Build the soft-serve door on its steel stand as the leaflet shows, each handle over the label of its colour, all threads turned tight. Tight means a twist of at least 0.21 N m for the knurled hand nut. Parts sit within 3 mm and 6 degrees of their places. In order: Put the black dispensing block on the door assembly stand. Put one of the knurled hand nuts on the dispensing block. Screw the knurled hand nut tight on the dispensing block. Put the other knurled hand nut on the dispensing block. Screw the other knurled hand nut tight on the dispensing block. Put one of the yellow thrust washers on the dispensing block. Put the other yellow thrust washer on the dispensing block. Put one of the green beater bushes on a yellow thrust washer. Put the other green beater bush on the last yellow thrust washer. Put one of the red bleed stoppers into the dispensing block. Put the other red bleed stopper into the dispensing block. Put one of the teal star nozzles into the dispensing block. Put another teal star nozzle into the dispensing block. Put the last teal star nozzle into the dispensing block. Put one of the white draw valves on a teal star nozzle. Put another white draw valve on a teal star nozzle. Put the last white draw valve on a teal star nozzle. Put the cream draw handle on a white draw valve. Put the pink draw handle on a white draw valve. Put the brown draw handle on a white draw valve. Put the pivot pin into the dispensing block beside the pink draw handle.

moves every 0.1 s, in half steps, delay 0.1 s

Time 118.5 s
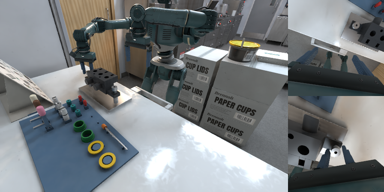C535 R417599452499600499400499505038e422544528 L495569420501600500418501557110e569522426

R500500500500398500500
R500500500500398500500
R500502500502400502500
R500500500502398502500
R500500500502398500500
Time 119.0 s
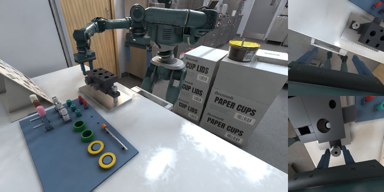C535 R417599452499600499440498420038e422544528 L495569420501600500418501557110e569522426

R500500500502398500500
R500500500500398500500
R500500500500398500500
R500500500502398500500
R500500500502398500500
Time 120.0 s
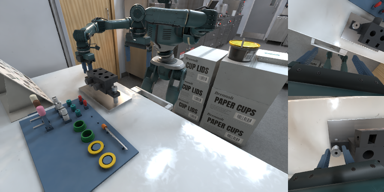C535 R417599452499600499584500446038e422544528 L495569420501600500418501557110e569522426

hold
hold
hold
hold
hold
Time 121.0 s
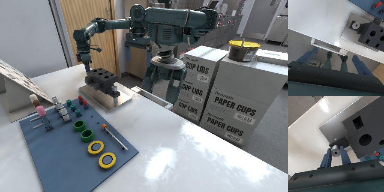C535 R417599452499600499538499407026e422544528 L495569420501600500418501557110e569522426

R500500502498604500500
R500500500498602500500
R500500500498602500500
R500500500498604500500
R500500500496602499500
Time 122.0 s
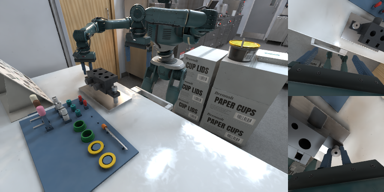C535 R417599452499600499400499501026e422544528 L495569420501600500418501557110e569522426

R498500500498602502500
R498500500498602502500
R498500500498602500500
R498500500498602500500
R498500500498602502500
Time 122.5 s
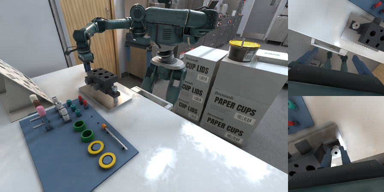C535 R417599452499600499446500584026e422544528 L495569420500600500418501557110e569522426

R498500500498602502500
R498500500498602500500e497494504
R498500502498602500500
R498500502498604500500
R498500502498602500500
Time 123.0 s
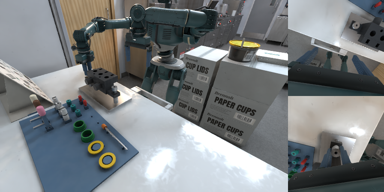C535 R417600452499600500539501592026e422543528 L495569420501600500418501557110e569522426

R498500502498604500500
R498500502498602500500
R498500502498596502511
R498500502498560502500
R500500502498520500500
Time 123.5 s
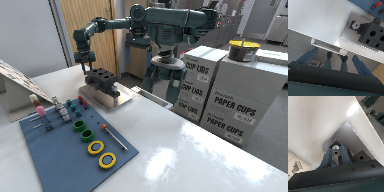C535 R417600452499600499597501524031e422544528 L495569420501600500418501557110e569522426

hold
hold
hold
hold
R500500500502456500500
R500500500502412502500
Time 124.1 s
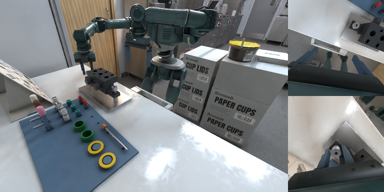C535 R417600452499600499597501526037e422544528 L495569420501600500418501557110e569522426

R500500498500400500500
R500500500500400500500
R500500500502396500500
R500498500502396502500
R500498500500398500500
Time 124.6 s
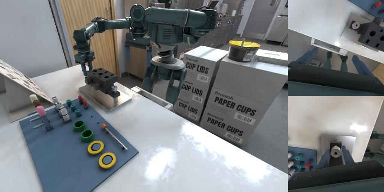C535 R417600452499600499533501594037e422544528 L495569420501600500418501557110e569522426

R498500500500400500500
R500502500502398500500
R500500500502396502500
R500500500500396502500
R500500500500400500500
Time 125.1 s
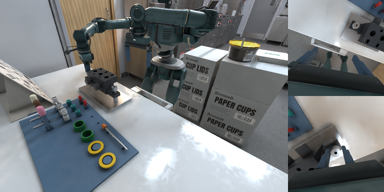C535 R417600452498600499440500580037e422544528 L495569420501600500418501557110e569522426

R500500500502398500500
R500500500502396500500e500494500
R500500500500400500500
R500498500500400500500
R500500500502398500500
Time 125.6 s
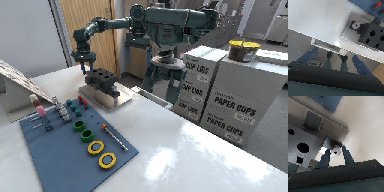C535 R417599452499600499400499496037e422544528 L495569420501600500418501557110e569522426

R500500500502396500500
R500500500502398500500
R500500500500398500500
R500500498500398500500
R500500500500398500500
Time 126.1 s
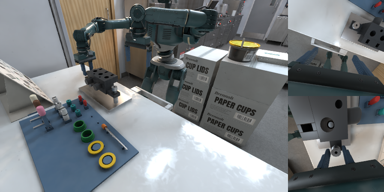C535 R417599452499600499449498414037e422544528 L495569420501600500418501557110e569522426

R500500500502398502500
R500500500502398502500
R500500500502398500500
R500500500502398500500
R500500500500398500500
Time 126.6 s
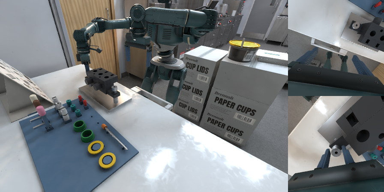C535 R417599452499600499542500409037e422544528 L495569420501600500418501557110e569522426

R500500500500404500500
R500500500502442500500
R500500500502480500500
hold
R500500500500500500463
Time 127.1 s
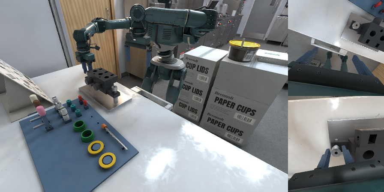C535 R417599452499600499584500446037e422544528 L495569420501600500418501557110e569522426

hold
hold
hold
hold
hold
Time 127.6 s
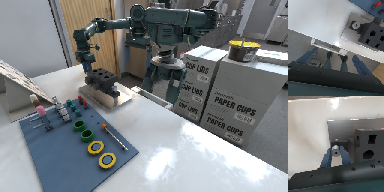C535 R417599452499600499584500446026e422544528 L495569420501600500418501557110e569522426

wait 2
R498500500500544500500
R498500500498588500500
R498500500498602500500
R498500500498602500500e497494504
R498500500498604500500
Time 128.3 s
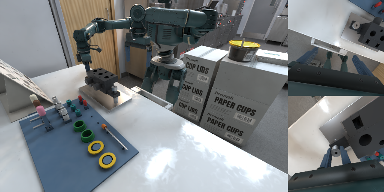C535 R417599452499600499537500407026e422545528 L495569420501600500418501557110e569522426

R498500500498602500500
R498500502498602500500
R498500502498604500500
R498500502498604502500
R498500500498604502500
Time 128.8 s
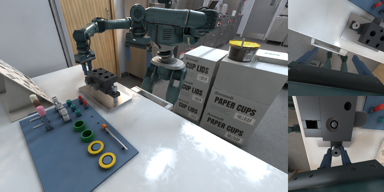C535 R417599452499600500443499418026e422544528 L495569420500600500418501557110e569522426

R498500502496604501500
R498500502496602501500
R498500502498602502500
R498500502498602500500e498494502
R498500502498602500500
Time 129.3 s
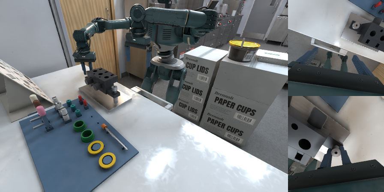C535 R417600452499600499400499502026e422544528 L495569420501600500418501557110e569522426

R498500502498602502500
R498500502498602500500
R500500502498604500500
R500500502500604500500
R500500502500602500500
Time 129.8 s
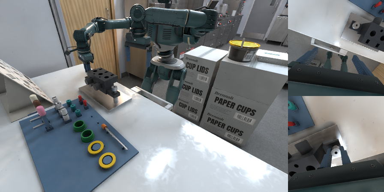C535 R417600452499600499446500584026e422544528 L495569420501600500418501557110e569522426

R500500502498602500500
R500500502498602500500
R500500502498604500500
R500500500498602500500e498496502
R500500500498600500500
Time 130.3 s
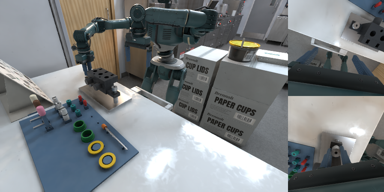C535 R417600452499600500540501592026e422544528 L495569420501600500418501557110e569522426

R500500500496602499500
R500500502496604499500
R498500502498594500511
R498500502498558500500
R500500500
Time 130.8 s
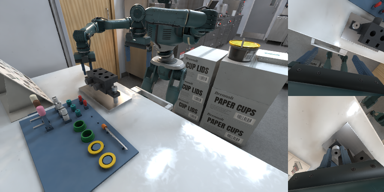C535 R417600452499600499597501525032e422544528 L495569420501600500418501557110e569522426

hold
R500500498500500500500
R500500500
hold
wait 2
R500500500500456500500
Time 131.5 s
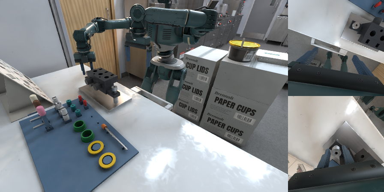C535 R417600452499600499598501521037e422544528 L495569420501600500418501557110e569522426

R500500500502412500500
R500500500502400502500
R500500500500398502500
R500500500500396500500
R500500500502398500500
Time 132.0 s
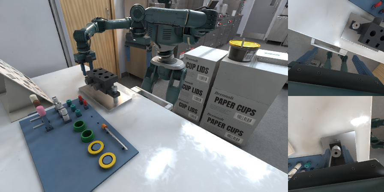C535 R417600452499600499560502580037e422544528 L495569420501600500418501557110e569522426

R500500500502398500500
R500500500500398500500
R500500500500398500500
R500500500502398502500e500494500
R500500498502398502500
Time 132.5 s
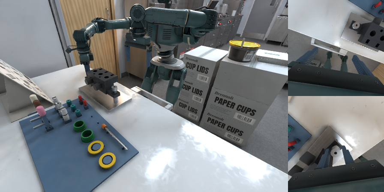C535 R417600452499600499466501594037e422544528 L495569420501600500418501557110e569522426

R500500498500398500500
R500500500500398500500
R500500502502398500500
R500500500502398500500
R500500500500396500500
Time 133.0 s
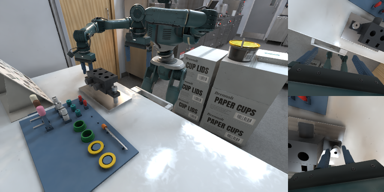C535 R417600452499600499403499525037e422544528 L495569420501600500418501557110e569522426

R500500500500398500500
R500500500502400500500
R500500500502398502500
R500500500500398502500
R500500500500398500500
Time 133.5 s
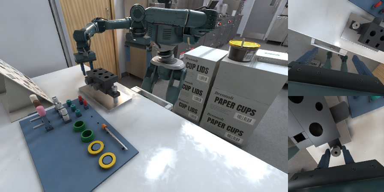C535 R417600452499600499426498433037e422544528 L495569420501600500418501557110e569522426

R500500500502398500500
R500500500502398500500
R500500500502396500500
R500500500502398500500
R500500500502398500500
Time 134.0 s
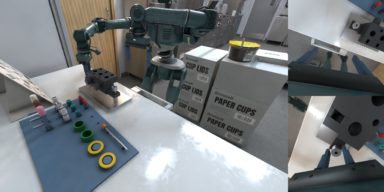C535 R417600452499600499515499401037e422544528 L495569420501600500418501557110e569522426

R500500500500398500500
R500500500500404500500
R500500500500442500500
R500500500500480500500
hold
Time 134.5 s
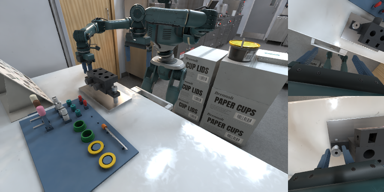C535 R417600452499600499583500445037e422545528 L495569420501600500418501557110e569522426

R500500500500500500463
hold
hold
hold
hold
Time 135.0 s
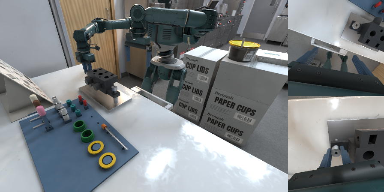C535 R417600452499600499584500446027e422545528 L495569420501600500418501557110e569522426

hold
R498500500500544500500
R498500500500588500500e500494500
R498500500500600500500
R498500502500602500500
R500500502498602500500
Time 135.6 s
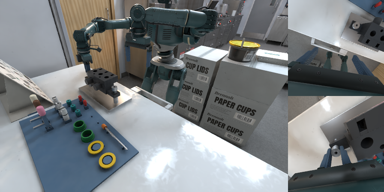C535 R417600452499600499546499411026e422544528 L495569420501600500418501557110e569522426

R500500502498602500500
R500500500498600500500
R498500500498600500500
R498500500498602500500
R498500502498602500500
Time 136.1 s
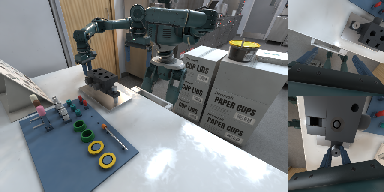C535 R417600452499600500453499412026e422544528 L495569420501600500418501557110e569522426

R498500502496602499500e497494506 Le500502500
R498500502496602501500
R498500500498602502500
R498500502498604500500
R498500502498602502500
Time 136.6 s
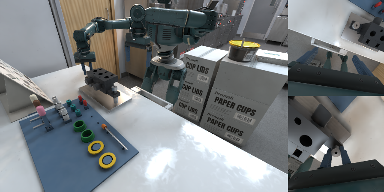C535 R417600452499600499401499489026e422544528 L495569420501600500418501557110e569522426

R498500502498600502500
R498500502500602500500
R498500502500602500500
R498500502498602500500
R498500502498602500500
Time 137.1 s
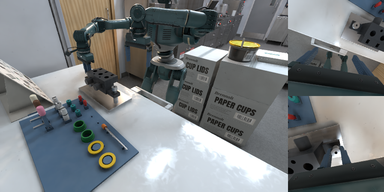C535 R417600452499600499435500576026e422544528 L495569420500600500418501557110e569522426

R498500502498602500500
R498500502498596500500
R498500502498560500500
hold
hold
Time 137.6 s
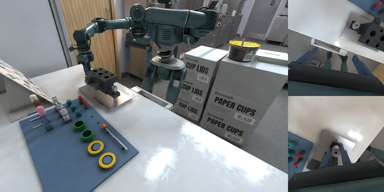C535 R417600452499600499512501599027e422544528 L495569420501600500418501557110e569522426

R500500502500504500500
hold
hold
R500500500500502500511
hold
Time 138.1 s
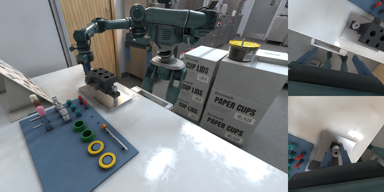C535 R417600452499600499514501599027e422544528 L495569420501600500418501557110e569522426

hold
hold
hold
hold
R502478500
R500452500e500472500
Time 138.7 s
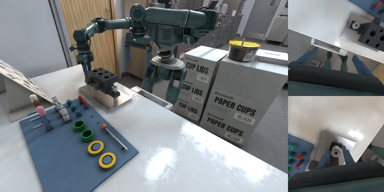C535 R417600452499600499514501599038e422544528 L495569420501600500418501557110e569522426

R498438500497494504500e499462506
R498438500496488510503e499466506
R497448495495484517500
R496460487493480521506
R496474477492476523500
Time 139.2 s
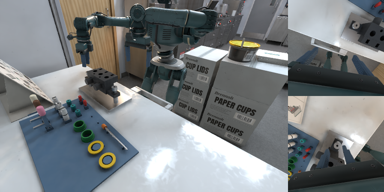C535 R416584451489599495504506600044e422536529 L495569420500600500418501557110e569522426

R497482467490476523504
R501492458491476521500
R500498449490476523507
R501502443492476523500
R499504441492476523506
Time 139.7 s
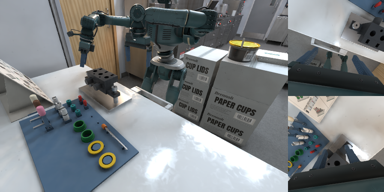C535 R416581440470594482479512597055e424534526 L495569420501600500418501557110e569522426

R501504443491478521500
R500504447491480521500
R502502460494484515500
R502502474496490510500
R500500490497496506500
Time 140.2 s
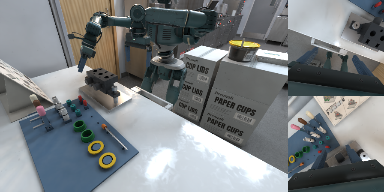C535 R416582427459586470460513591061e429535519 L495569420501600500418501557110e569522426

R500500498498498502500
hold
hold
B503501504
B510503516
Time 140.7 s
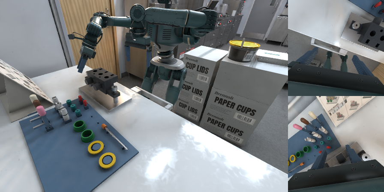C535 R416582426458585468458513590061e429535518 L495569420501600500418501557110e569522426

B521505532
B531507547
B538510558
B542512564
B542512566
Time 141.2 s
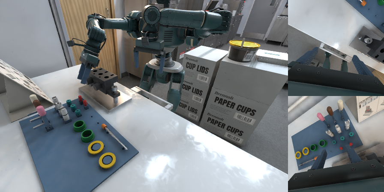C535 R432582392464585462444513582061e429535490 L510569399501600500410501543110e580522418

B540511564
R500500500 B536510556
B529508545
B519505530
B508502513
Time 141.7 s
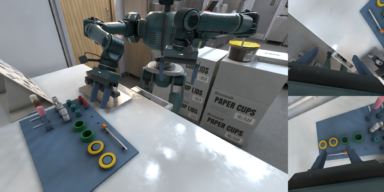C535 R461582351473585455428513568061e438535444 L536569375500600500403500523110e601522408

hold
hold
hold
hold
hold
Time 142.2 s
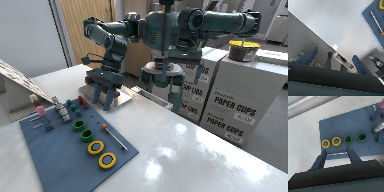C535 R462582350473585455427513568061e439535440 L537569375501600500402501522110e603522408

hold
R504514490495494505500
R509530479491488509500
R515544470488482512500
R516550464485478516500
R516556464485476518500
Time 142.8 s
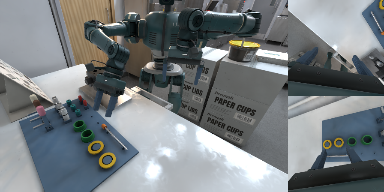C535 R464588346472580447421512560061e440538439 L537569375501600500402501522110e603522408

R516554462483476518500
R516554462483478516500
R518554464483478516500
R517550466483478516500
R515546468485478516500
